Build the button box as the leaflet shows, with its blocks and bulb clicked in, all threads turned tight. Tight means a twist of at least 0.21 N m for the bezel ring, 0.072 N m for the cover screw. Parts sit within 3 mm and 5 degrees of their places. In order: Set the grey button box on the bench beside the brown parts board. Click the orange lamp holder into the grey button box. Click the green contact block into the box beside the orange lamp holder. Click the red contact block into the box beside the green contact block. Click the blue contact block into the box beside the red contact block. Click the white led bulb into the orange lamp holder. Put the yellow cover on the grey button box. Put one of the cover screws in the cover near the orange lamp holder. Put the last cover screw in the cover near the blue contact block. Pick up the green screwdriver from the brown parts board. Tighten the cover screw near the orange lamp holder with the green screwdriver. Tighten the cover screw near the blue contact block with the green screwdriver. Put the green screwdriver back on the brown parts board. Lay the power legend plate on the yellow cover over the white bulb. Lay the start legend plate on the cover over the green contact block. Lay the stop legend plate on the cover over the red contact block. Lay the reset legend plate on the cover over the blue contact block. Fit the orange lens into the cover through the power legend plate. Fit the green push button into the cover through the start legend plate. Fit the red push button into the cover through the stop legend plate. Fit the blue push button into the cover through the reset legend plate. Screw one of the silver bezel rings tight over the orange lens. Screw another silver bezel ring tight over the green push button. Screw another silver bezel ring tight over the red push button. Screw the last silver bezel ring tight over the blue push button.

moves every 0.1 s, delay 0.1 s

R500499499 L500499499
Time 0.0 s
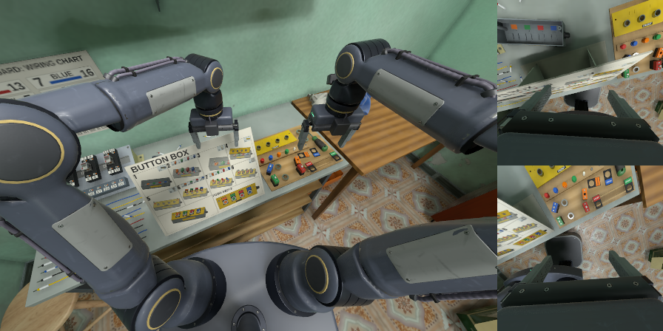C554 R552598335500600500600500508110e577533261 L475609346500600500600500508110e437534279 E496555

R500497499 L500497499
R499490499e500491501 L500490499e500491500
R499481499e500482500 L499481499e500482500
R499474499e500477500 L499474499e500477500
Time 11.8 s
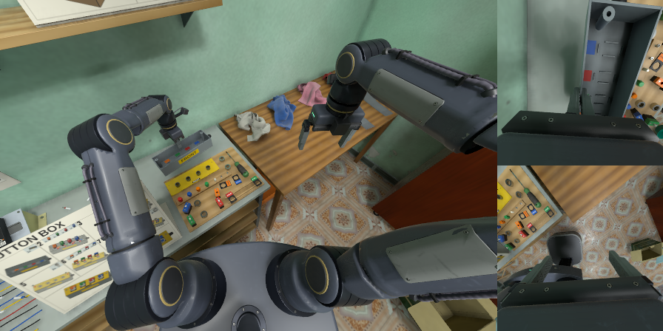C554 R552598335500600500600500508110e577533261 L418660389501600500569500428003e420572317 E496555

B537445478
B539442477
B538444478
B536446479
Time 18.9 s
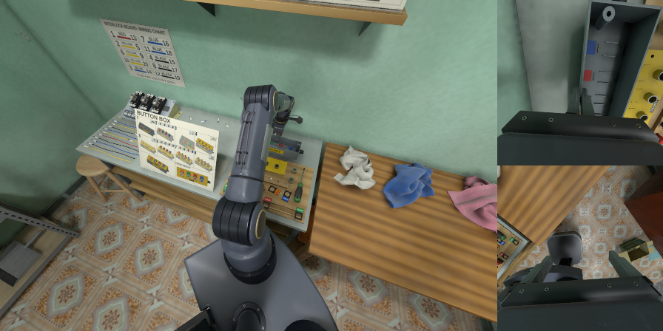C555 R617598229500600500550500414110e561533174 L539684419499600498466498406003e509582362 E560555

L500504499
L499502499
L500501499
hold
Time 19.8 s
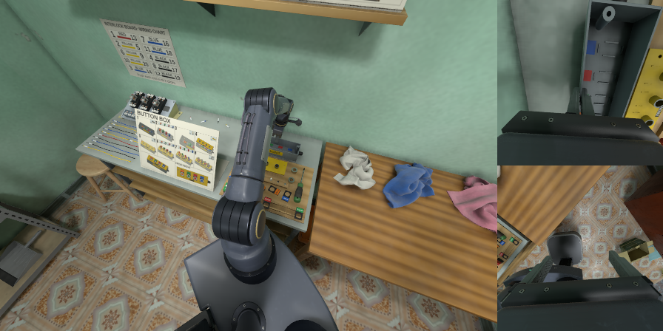C555 R617598229500600500550500414110e562533174 L539687419499600498466498406003e509585363 E560555

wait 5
L499499499500500500521
hold
hold
hold
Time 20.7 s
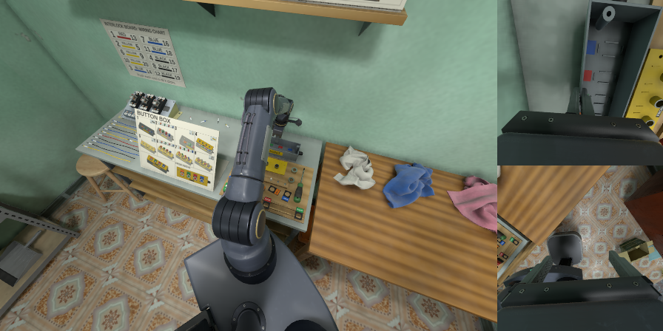C555 R617598229500600500550500414110e561533174 L539687420499600498466498406003e509584363 E560555

hold
L500499498
hold
hold
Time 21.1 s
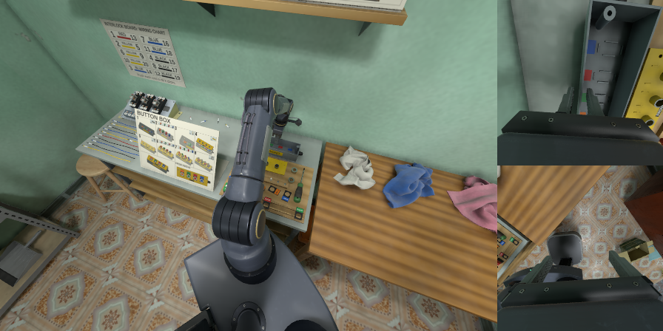C555 R617598229500600500550500414110e561533174 L539687420499600498466498406024e509585363 E560555

hold
L499492498
L499483498
L500467498
L499456497
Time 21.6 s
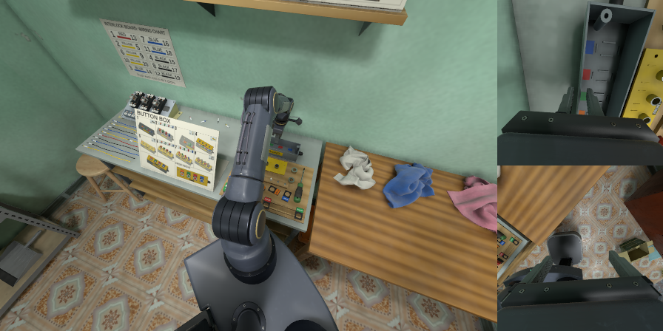C555 R617598229500600500550500414110e561533174 L539685419499600498466497406024e509583362 E560555

L496451488500495500500
L491454475500489500512
L486468459500481500500
L482485447500475500500
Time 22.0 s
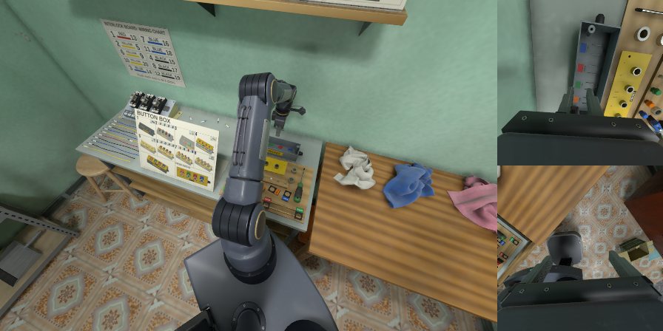C555 R617598229500600500550500414110e561533174 L538666414499600498473498404024e505568356 E560555

L481495441500472500500
L480498440500472500500
L480499439500472500500
L480500439500472500500
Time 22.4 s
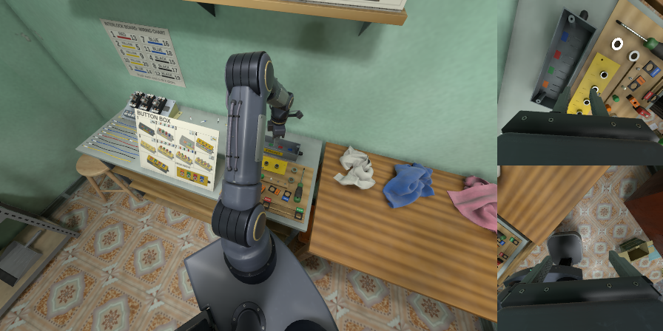C555 R617598229500600500550500414110e562533174 L531662395500600499505499400036e499551343 E560555

L480499439500472500500
L480499439500472500500
L479500439500472500500
L480503442499473501500
